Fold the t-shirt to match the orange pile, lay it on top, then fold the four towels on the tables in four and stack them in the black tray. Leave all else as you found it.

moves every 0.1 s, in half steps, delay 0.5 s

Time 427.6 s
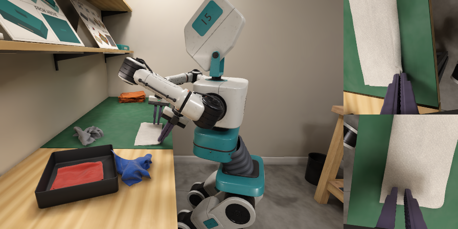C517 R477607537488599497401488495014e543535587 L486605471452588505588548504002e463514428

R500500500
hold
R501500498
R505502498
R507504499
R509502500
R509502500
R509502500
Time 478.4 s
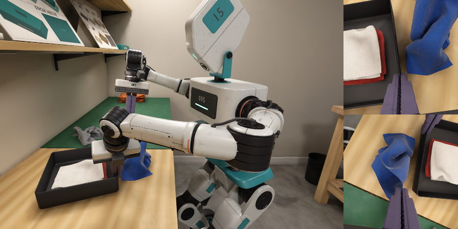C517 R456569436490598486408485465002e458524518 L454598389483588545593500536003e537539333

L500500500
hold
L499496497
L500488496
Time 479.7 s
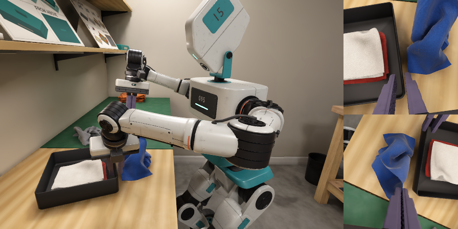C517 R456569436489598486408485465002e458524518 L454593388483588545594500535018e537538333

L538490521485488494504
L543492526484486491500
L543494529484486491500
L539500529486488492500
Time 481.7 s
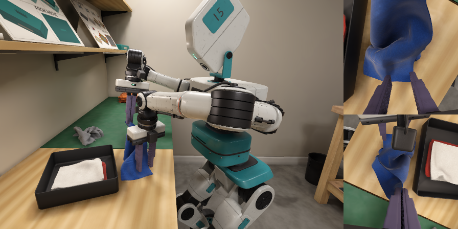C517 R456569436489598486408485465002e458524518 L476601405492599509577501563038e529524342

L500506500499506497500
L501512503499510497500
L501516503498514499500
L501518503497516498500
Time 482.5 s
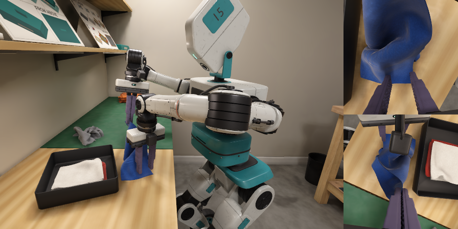C517 R456569436489598486408485465002e458524518 L476604405494599509580500560038e528525343

L500500500
hold
hold
hold
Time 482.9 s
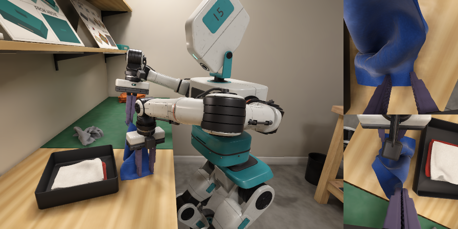C517 R456569436489598486408485465002e458524518 L476607406496600507586500551038e526527344

L500504500
L500508500
L500510500
hold
L500510500
L500510500499502497492
hold
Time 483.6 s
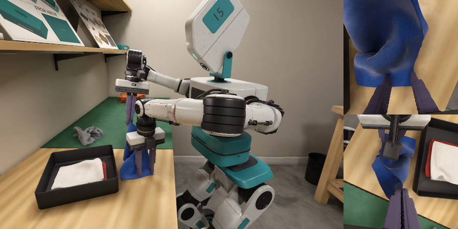C517 R456569436489598486408485465002e458524518 L476608406496600507586500551038e526528344

L500510500500500500500
hold
L502508501502500501497
hold
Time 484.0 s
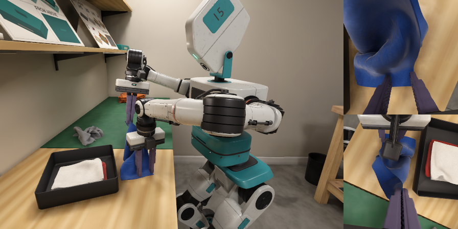C517 R456568436489598485408485465002e458524518 L476608406496600507586500550038e526528344

L501508498501500498493
hold
L501510498500500500496
hold
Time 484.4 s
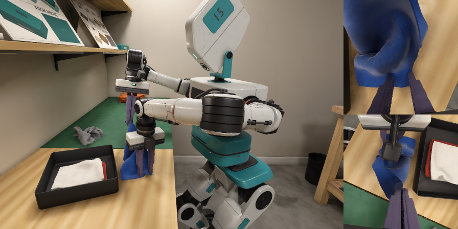C517 R456569436489598485408485465002e458524518 L476608406496600507587500550028e526528344

L503508499500500500494
hold
L501510498501498498494
L501510498501498498494
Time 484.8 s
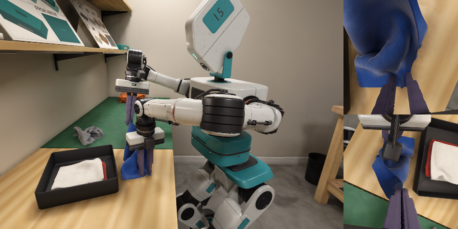C517 R456568436489598485408485465002e458524518 L476608406496600507587500550017e526528344

L503508499
hold
hold
hold
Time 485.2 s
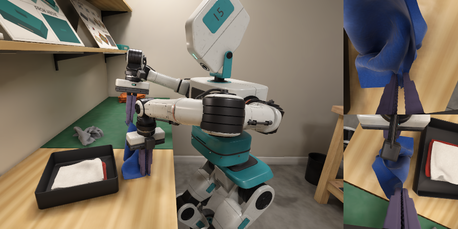C517 R456568436489598485408485465002e458524518 L476608406496600507587500550004e526528344

L503510499
hold
hold
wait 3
L503508499
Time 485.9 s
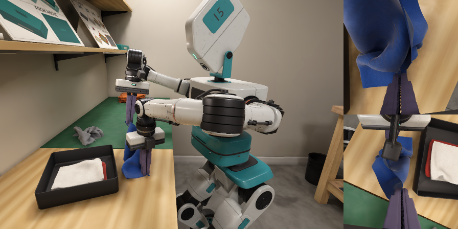C517 R456568436489598485408485465002e458524518 L476608406496600507586500550003e526528344

hold
hold
L503510499
hold
hold
hold
hold
hold
hold
hold
L503508499
hold
hold
L503510499
hold
hold
hold
hold
hold
hold
hold
hold
L503508499
hold
L503510499
hold
hold
hold
hold
hold
hold
hold
L503508499
hold
L503510499
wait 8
L503508499
hold
hold
R497496505 L500498500
R497492510 L497488501500502500500
R496486511499498497500 L494474503502502501500
R495484513 L494464503502502501500
R497482514 L492458502502502501500
R497480514501498498500 L492456502502502501500
R496476516499498497500 L493450501502502501500
R496474516499498497500 L493444501502502501500
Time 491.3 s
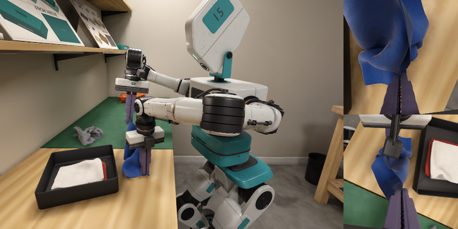C517 R455567438490598485408485465002e458524519 L476606406496600507587500550003e526527344

R498470515499498497500 L495438502502502501500
R499468513501498498500e509478508 L497436501502504501500
R499466513502498497500e514468508 L498430499502504501500
R502464513e513470505 L499426497499504502500
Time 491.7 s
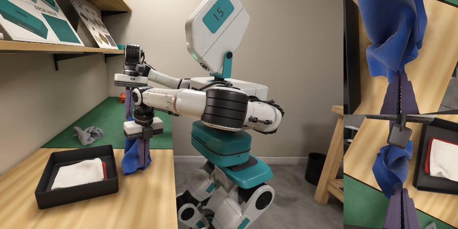C517 R454563441492598485408486463002e459523521 L474597407495599509587500548003e527524344

R502462513502500497500e514470503 L499424497499504502500
R500460512e517466503 L499422497499504502500
R501458510502500497500e515468502 L502420497499504502500
R504458509e516468500 L502418497499506502500
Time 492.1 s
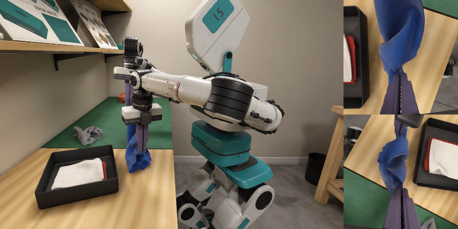C517 R454556444493599485408488462002e460520523 L473583407495599510589500546003e528520345

R502458508501500498500e519466499 L500420496
R502456508502500497500e522464498 L500422496499504502500
R502456508e523462497 L501422494499504502500
R503460506501500498500e524464498 L501426494499504502500
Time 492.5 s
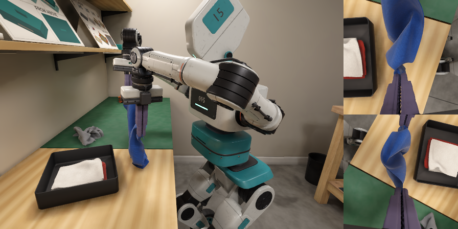C517 R454548447496599486408491462002e463513524 L473566406494599510590501544003e530513347

R503462504501500498500e524466495 L503430495499504502500
R501464503e524468493 L503436495
R503470504501500498500e520474493 L503446495497502501500e511468525
R503476504e515482494 L503454495e517464523
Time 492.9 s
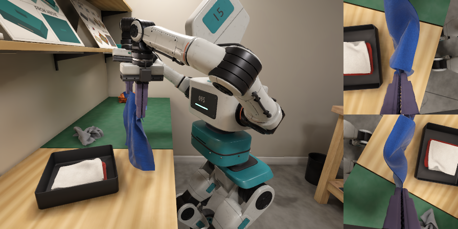C517 R455538449498599487408493462002e467505524 L473548405493599510591503541003e532506351

R502486501e509490496 L502472497e513478514
R500494500
R498500499
hold
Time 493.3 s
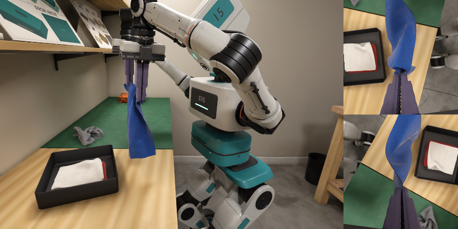C517 R455531449499599487408494462002e473498523 L474535404492599510592504539003e533500355

hold
hold
hold
hold
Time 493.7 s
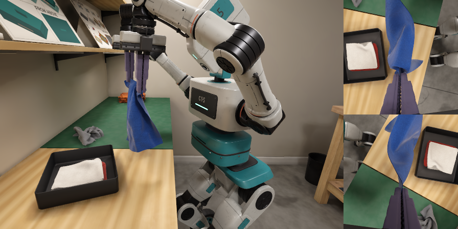C517 R456527450500599487408495462002e475495522 L474528403492599509592504538003e535495359

hold
hold
hold
hold
